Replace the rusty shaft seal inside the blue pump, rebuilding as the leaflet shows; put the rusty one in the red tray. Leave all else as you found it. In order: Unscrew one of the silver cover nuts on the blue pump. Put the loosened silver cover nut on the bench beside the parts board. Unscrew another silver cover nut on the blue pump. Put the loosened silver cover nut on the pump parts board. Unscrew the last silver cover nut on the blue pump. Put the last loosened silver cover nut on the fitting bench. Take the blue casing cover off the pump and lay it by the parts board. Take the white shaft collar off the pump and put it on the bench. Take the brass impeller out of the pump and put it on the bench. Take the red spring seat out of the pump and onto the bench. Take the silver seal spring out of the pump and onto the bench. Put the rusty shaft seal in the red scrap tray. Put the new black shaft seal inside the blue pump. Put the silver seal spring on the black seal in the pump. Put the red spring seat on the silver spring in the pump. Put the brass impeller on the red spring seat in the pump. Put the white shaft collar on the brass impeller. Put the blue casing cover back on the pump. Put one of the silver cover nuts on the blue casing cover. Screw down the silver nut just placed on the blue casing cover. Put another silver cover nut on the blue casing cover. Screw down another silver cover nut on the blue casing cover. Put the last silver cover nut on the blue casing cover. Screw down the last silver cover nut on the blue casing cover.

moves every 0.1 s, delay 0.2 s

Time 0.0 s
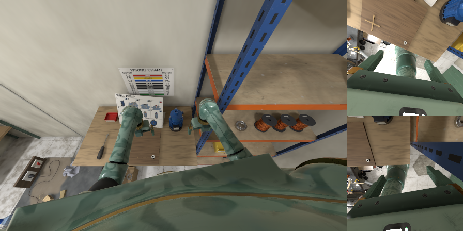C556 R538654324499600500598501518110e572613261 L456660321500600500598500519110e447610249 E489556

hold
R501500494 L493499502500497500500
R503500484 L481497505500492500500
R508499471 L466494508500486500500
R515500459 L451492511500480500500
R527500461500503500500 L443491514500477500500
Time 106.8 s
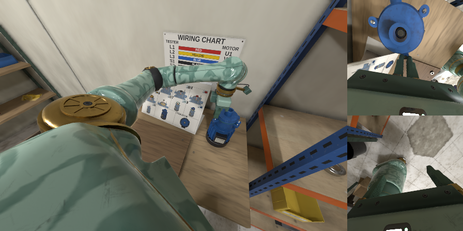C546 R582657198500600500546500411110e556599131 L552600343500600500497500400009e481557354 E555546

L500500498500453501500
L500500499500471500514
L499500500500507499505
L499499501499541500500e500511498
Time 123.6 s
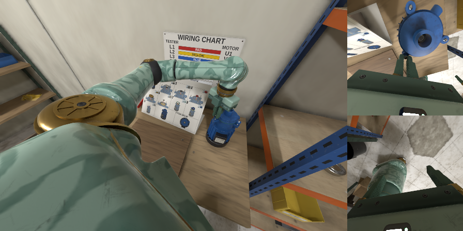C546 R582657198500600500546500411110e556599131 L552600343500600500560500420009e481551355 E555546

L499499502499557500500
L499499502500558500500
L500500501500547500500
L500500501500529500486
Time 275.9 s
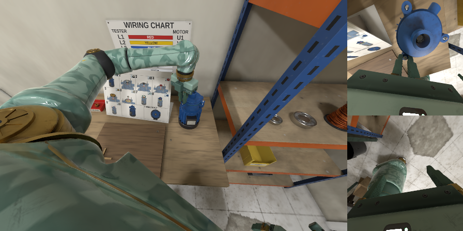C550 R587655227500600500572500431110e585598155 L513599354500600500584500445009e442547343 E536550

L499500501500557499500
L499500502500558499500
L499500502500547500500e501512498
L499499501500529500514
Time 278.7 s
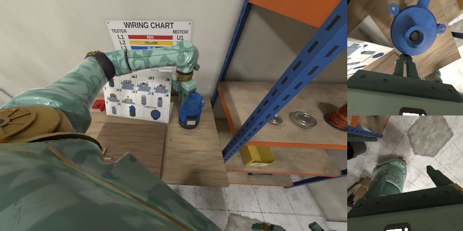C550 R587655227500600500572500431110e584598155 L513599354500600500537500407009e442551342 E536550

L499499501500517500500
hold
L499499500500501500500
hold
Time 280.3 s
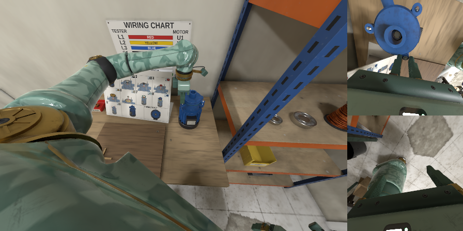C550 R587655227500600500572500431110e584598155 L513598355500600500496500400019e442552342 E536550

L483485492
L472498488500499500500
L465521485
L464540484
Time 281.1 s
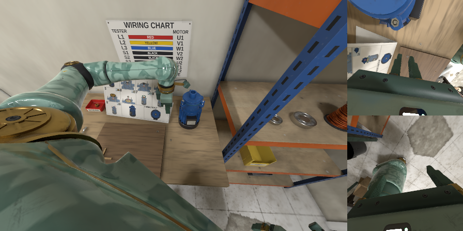C550 R587655227500600500572500431110e584598155 L492614346500600500499500400021e420556335 E536550

L472549487500499500497
L478541490
L489527495
L496514498
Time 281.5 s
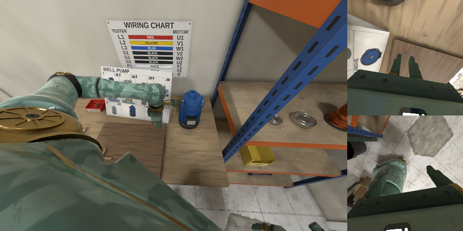C550 R588655227500600500572500431110e585598155 L480636341500600500500500400021e412561329 E536550

L499505499
hold
hold
hold
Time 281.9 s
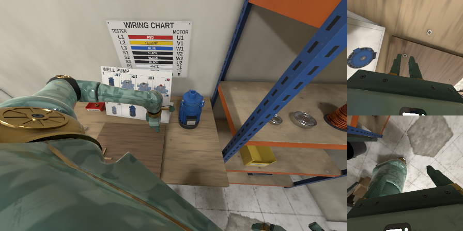C550 R587655227500600500572500431110e584598155 L480639340500600500500500400021e412562329 E536550

hold
L501504500500499500500
L501508500500498500500
L501513499
L500515499
L500512499
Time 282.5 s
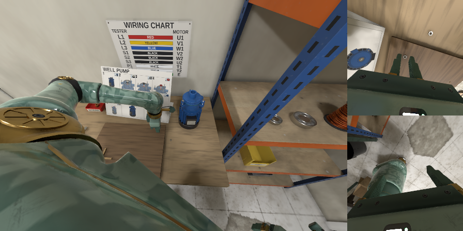C550 R587655227500600500572500431110e584598155 L480643340500600500502500400021e413563329 E536550

L500506500
L500503500
L500501500500499500479
hold
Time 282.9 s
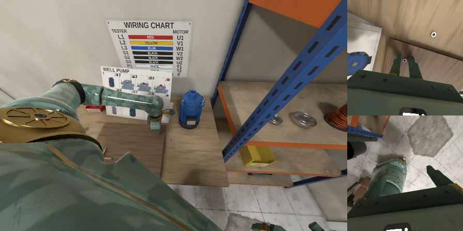C550 R587655227500600500572500431110e584598155 L480646340500600500502500400021e413565328 E536550

L500499500500500500500
hold
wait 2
L500491499
L500481500
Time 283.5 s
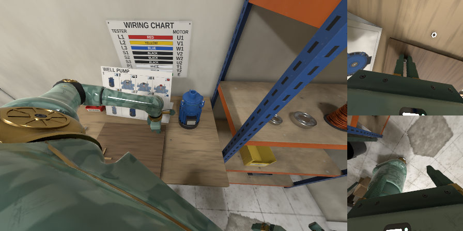C550 R587655227500600500572500431110e584598155 L480646340500600500502500400009e414565328 E536550

L503469501
L508459502
L518454504
L528452507
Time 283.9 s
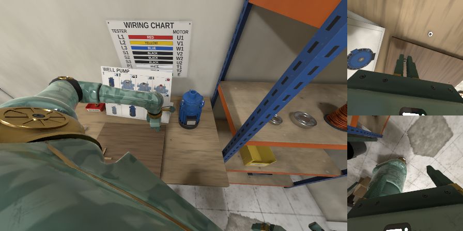C550 R587655227500600500572500431110e585598155 L481636341501600500502500400009e412560329 E536550

L533452508
L534453508
L535453508
L535454508
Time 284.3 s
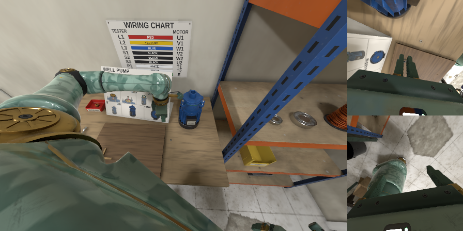C550 R587655227500600500572500431110e584598155 L494613344500600500502500400009e422557336 E536550

L536456509
L538460509
L544469510500501500500
L550478512
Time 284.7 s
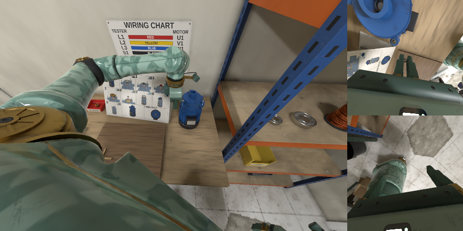C550 R587655227500600500572500431110e584598155 L508596347500600500502500400009e439549342 E536550

L553489513
L552497512
L541503509
L528507506e529510494
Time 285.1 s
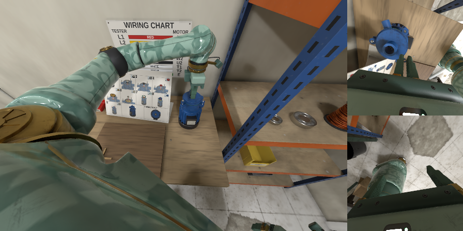C550 R587655227500600500572500431110e584598155 L532588352499600499501499400009e462546343 E536550

L514506504e515509496
hold
hold
hold
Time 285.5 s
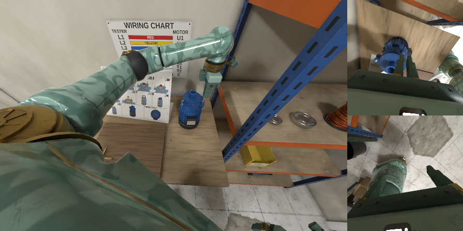C550 R587656227500600500572500431110e584598155 L540590354500600500501500400009e470548341 E536550

hold
L500504499
L500509499
L500515499
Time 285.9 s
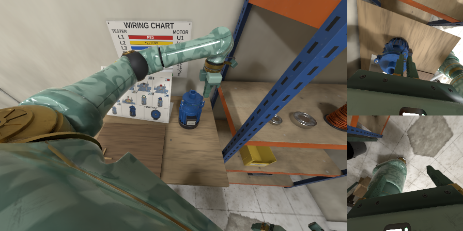C550 R587656227500600500572500431110e584598155 L540591354500600500501500400009e470549341 E536550

L499518500
L499515499
L500508500
L500503500
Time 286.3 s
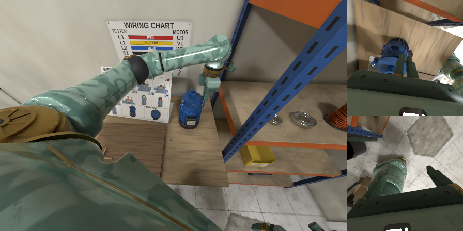C550 R587656227500600500572500431110e584598155 L540598354500600500501500400009e469553341 E536550

hold
hold
L500500498500524500500
L499500497500549500500
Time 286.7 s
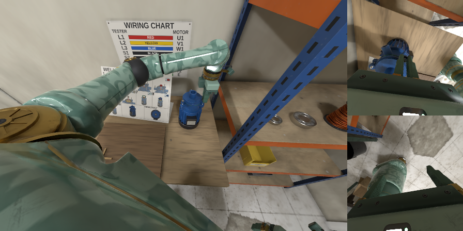C550 R588656227500600500572500431110e584598155 L540599354500600500501500400009e469553341 E536550

L499500497500559500500
L499500497500558500500
L499500498500547500500e502513497
L499500498500533500500
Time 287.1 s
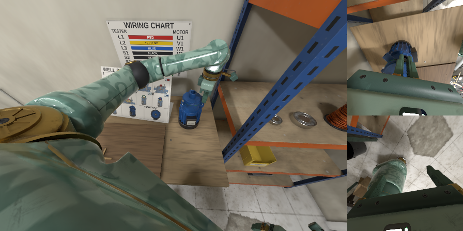C550 R587656227500600500572500431110e584598155 L540598353500600500430500428009e470557340 E536550

L499499499500518500500
L500498499
hold
hold
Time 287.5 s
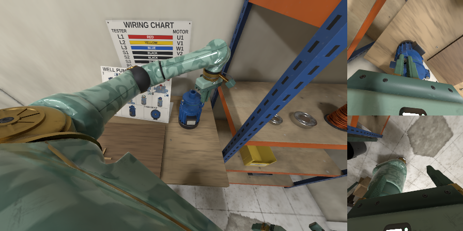C550 R587655227500600500572500431110e584597155 L539598353500600500412500453009e470559339 E536550

hold
L499499499
L499499499500496500514
L500500500500476500505
L500500501500453500500
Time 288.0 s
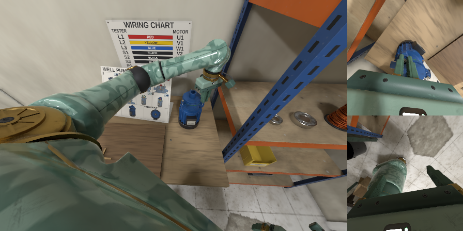C550 R587655227500600500572500431110e584597155 L539598353500600500415500447023e470559339 E536550

L501500502500442500500
L500499502500443500500e498490502
L500499502500453500500
L500500501500471500486
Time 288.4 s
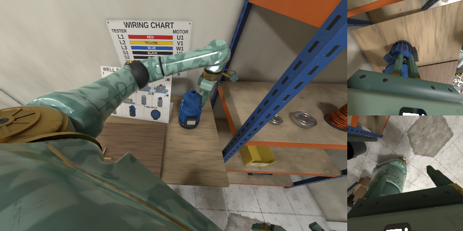C550 R587655227500600500572500431110e584598155 L540598354500600500479500402014e469555340 E536550

L500500499500507500500
L499500498499541500500
L499500497499557499500
L498500497500558499500
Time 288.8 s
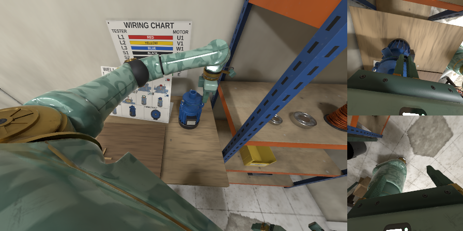C550 R587656227500600500572500431110e584598155 L539598354500600500457500410009e469555340 E536550

L498499498500547500500
L499499498500530500515
L500500499500493500505e501502499
L500500500500459500500
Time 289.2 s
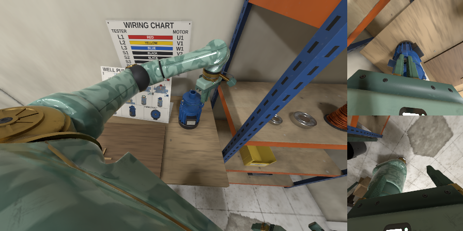C550 R587655227500600500572500431110e584598155 L539598353500600500416500446023e470559339 E536550

L501500502500443500500
L501499502500443500500
L500499502500453500500
L500499501500470500486
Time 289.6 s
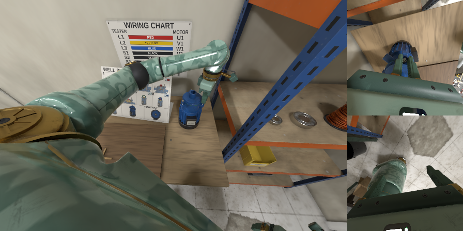C550 R587656227500600500572500431110e584598155 L540599354500600500479500402014e469555340 E536550

L500499499500507500500
L499499498500542500500
L499499497500558500500e502514497
L499499497500557500500
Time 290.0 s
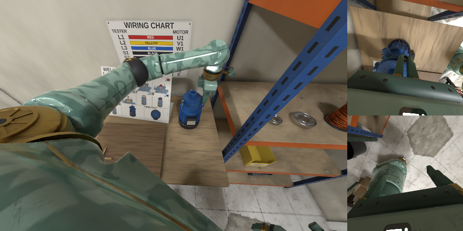C550 R587656227500600500572500431110e584598155 L539599354500600500456500410009e469554340 E536550

L499499498500546500500
L499499498500529500515
L500499499500493500505
L501499500500459500500e499495501
